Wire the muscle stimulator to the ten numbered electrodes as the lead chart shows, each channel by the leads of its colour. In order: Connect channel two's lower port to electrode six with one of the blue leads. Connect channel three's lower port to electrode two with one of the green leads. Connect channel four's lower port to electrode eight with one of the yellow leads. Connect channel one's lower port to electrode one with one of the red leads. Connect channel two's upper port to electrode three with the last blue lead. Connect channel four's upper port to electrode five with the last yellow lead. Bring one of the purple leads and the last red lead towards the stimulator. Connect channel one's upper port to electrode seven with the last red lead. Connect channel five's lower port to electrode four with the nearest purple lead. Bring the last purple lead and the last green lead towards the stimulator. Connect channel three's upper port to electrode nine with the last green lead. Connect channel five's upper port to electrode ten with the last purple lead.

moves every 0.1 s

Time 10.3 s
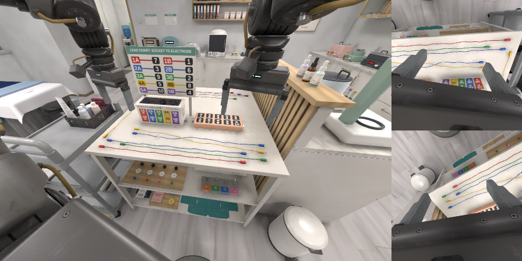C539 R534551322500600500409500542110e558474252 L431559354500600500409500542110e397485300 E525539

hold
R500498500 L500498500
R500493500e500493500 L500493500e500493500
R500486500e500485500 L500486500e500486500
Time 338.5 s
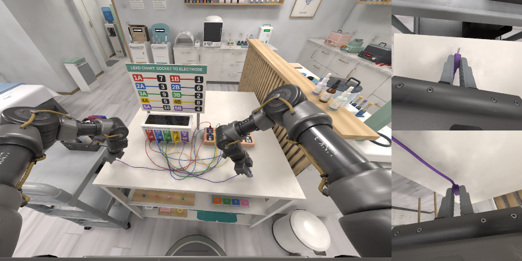C545 R571660328552583483535497593012e568556327 L381663351447584513525500597012e386564312 E500545

R504471521510506512500 L541478501500512500500e512483509
R504475523511507513500 L546480502500513500500
R505479524512507514500e547477490 L548483502500513500500
R505481524512507514500e551485487 L550485503500514500500e530483515
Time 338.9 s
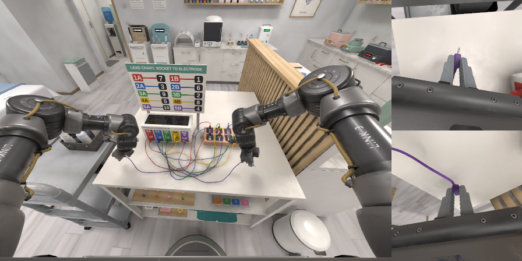C545 R573650337535594493546490588012e585542324 L400654352451584523542500591012e392557316 E500545

R506483525512507514500e549492485 L550487503500514500500e534481516
R506486525512506513500e546498484 L551489503499514500500
R507488526512506513500e544502483 L551491504499515500500e536489511
R506488526512507513500e540500482 L551492506500516500500e539486511
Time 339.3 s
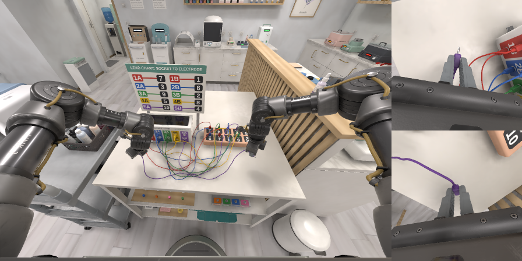C545 R575644348516598507556485581012e604541318 L421650354457584533561500579012e407551322 E500545

R506490526512507514500 L551493506500516500500e537488509
R506491526512507514500 L550493506500516500500e534493507
R507492526512507514500 L550494507500517500500
R507493527512507513500 L549496508500518500500
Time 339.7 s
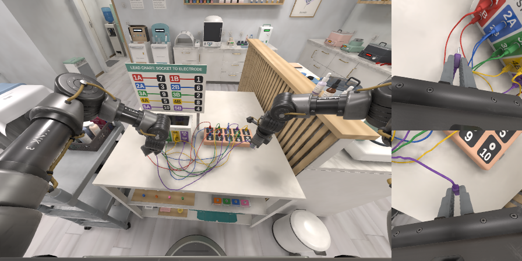C545 R578640359498597523567484572012e619542310 L442647357466584543578501562012e422547325 E500545

R506494526512506513500 L546497509500517499500
R506496526512506513500 L544499509500517499500
R506497526512507514500 L541499509500518500500
R507499526513507514500 L539500510500518500500
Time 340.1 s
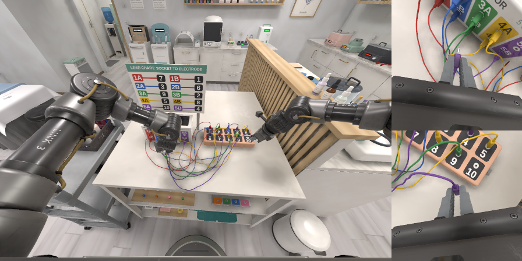C545 R580638370483590540577487563012e629547302 L461647361477584550591501540012e431548326 E500545

R507500525513507514500 L536500511500517499500
R507502525512507514500 L532501512500517499500
R505503525512506514500 L529502513500518500500
R505506525512506513500 L525504514501518500500
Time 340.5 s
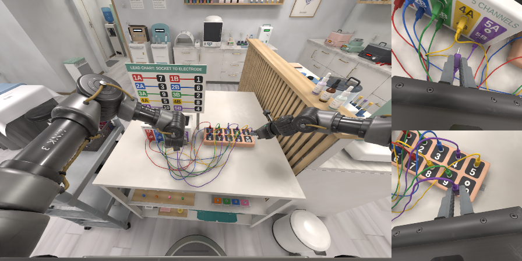C545 R583639381471577557584493553012e635555297 L474647366490584553599501516012e434548326 E500545

R506510523512507513500e504524494 L522504514501517499500
R505513520511506512500 L516504514500515499500
R504516517510505510500 L511503513500513499500e490504500
R502518512507503507500 L507502513500509500500e491509501
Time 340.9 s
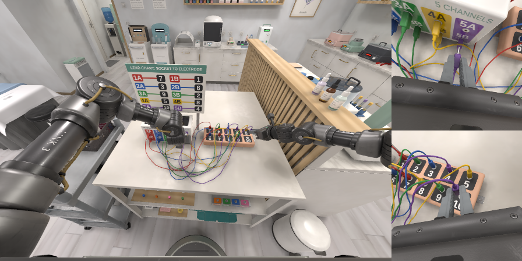C545 R586645389466563569589499545012e636565295 L480649372502584555600500496012e432550326 E500545

R500519507 L505502513e495512500
R499515503 L502502510
L500501505500500499500
hold
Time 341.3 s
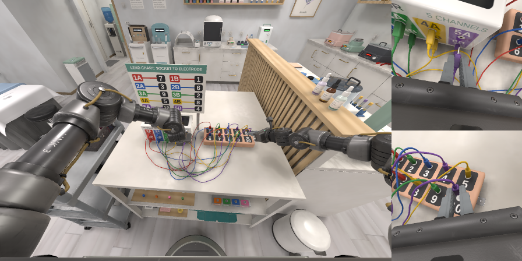C545 R586649391465561571589500545012e634570295 L481650375503584554600500494012e431553326 E500545

R499500499
hold
hold
hold
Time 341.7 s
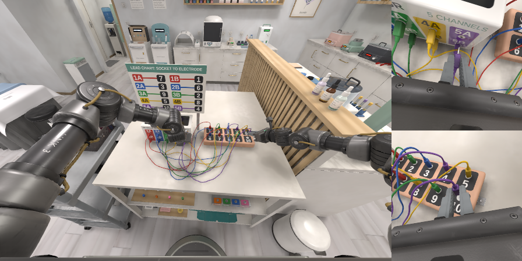C545 R586649391465562571589500545012e634570295 L481650375503584554600500494012e431553326 E500545

R499506500 L501501506
R499511500 L502501512500501500500
R499512500 L502501512
R500510500 L501501510
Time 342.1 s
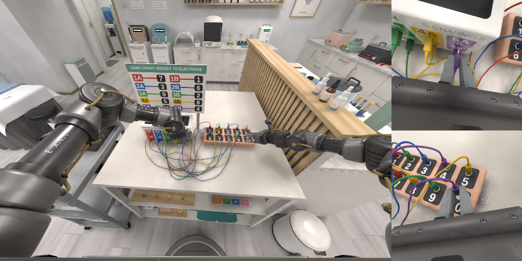C545 R586654391465562570589500545012e633573296 L482650380504584554600500493012e432554326 E500545

R500510499 L500500510
R501510499 L500499509
L501500508
R500510500 L501501506
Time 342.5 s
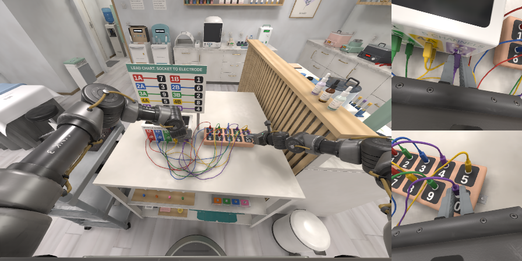C545 R586655391465561571589499545012e632575297 L482650383504584554600500493012e433555327 E500545

hold
hold
hold
R499507500 L501500507
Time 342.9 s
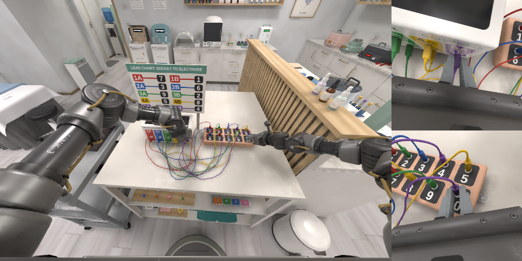C545 R586656391465561571589500545012e632575297 L482650383504584554600500493012e433555327 E500545

R500511500 L501500512
R500514500 L501500514
R499516501498500500500 L501500516
R499516501
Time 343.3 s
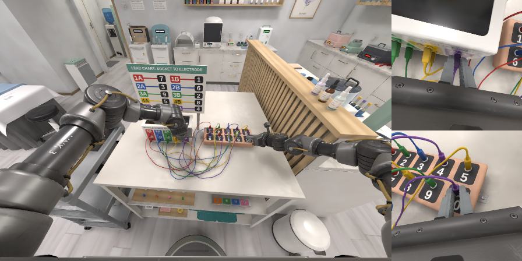C545 R586658392465559572590499544012e631577298 L482650386504585553600500493012e434556328 E500545

hold
L501500512
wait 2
R499505500 L500500505
R499499500 L500500499
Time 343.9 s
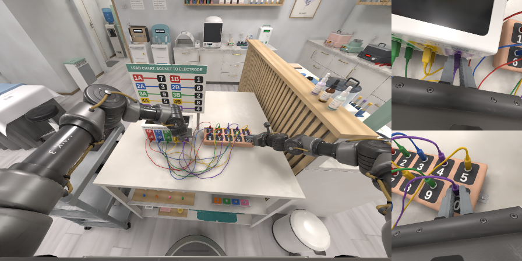C545 R586657391465560572590500544012e631577297 L482650385504584553600500493012e434555327 E500545

R499498500 L500500498
L500500498501500500500
R500498500
hold
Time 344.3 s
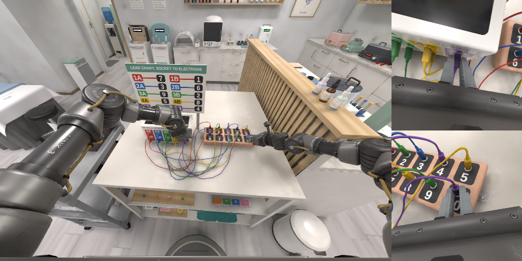C545 R586657391465562571590500545012e632576296 L482650384504584555600500493012e433555326 E500545

hold
R500498500500500500510 L500500498500500500510
R500498500500500500509 L500500498500500500509
hold
hold
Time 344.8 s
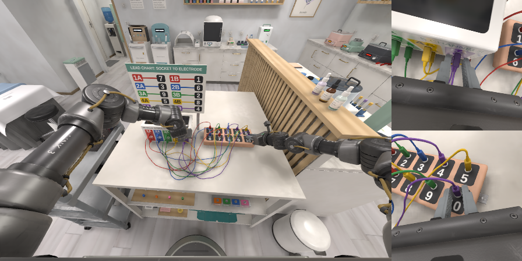C545 R586657391465562570589500545021e632575296 L482650383504584555600500493021e433555326 E500545

R502496494 L499493497
R506489487 L499483490
R511478478 L499470483
R514470470 L498460477e491466498
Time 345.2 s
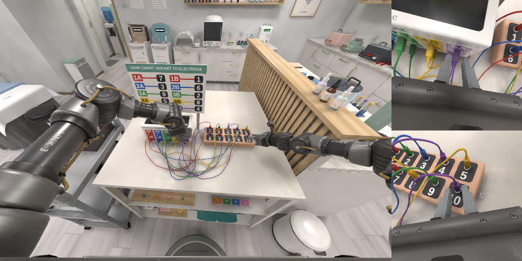C545 R588652386465562570590500545021e637572291 L482644379504584555600500493021e431550326 E500545

R515463468 L498454476
R514462470 L499453477
R512466476 L498459481
R508472483 L498467487
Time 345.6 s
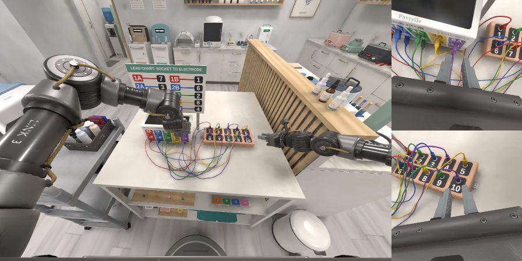C545 R594638374465561571590500544021e648563279 L481625371504583555600500493021e427535325 E500545

R505482490 L499479492
R502492497
R500498500
L500500501
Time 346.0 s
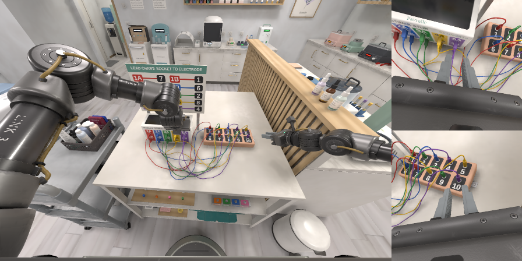C545 R596633371465562570590500545021e650560275 L481620369504584555600500493021e426531323 E500545

hold
hold
hold
hold
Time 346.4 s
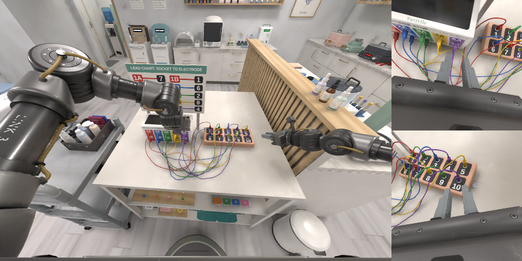C545 R596633371465562570589500545021e650560275 L481620369504584555600500493021e426531323 E500545

hold
L500500500
L500499499
L500499499
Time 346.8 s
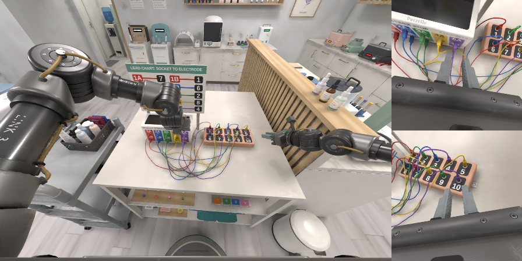C545 R596633371465562570589500545021e650560275 L481620368504584555600500493021e426531323 E500545

hold
hold
hold
hold
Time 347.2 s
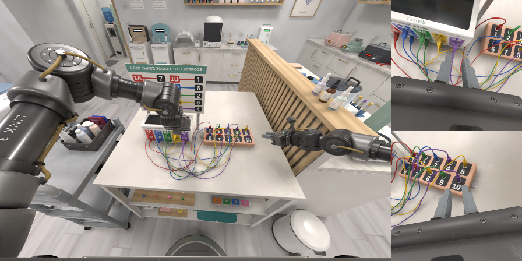C545 R596633371465562570589500545021e650560275 L481620368504584555600500493021e426531323 E500545

hold
hold
hold
hold
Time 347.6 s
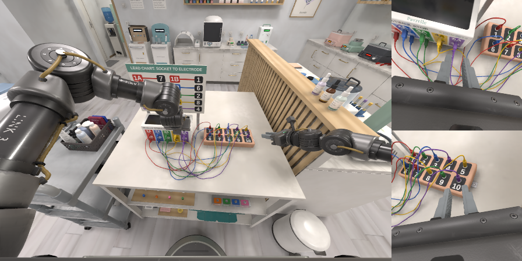C545 R596633371465562570589500545021e650560275 L481620368504584555600500493021e426531323 E500545

done
